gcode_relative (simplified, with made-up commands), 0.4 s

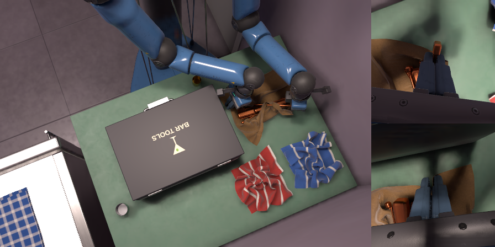R 386 95 20, 4 -27 -96, -100 -2 -4, 7. L 493 320 63, 13 16 -98, 88 -47 4, 5. Base. Camera 674 -210 1339, -21 8 -97, 37 93 0

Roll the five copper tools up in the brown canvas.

T1 G91 G1 X0.2 Y0.3 Z1.2 A0.2 B0.2 C-0.3 S16.1
T2 G91 G1 X0.0 Y0.0 Z0.0 A0.0 B0.0 C0.0 S0.2
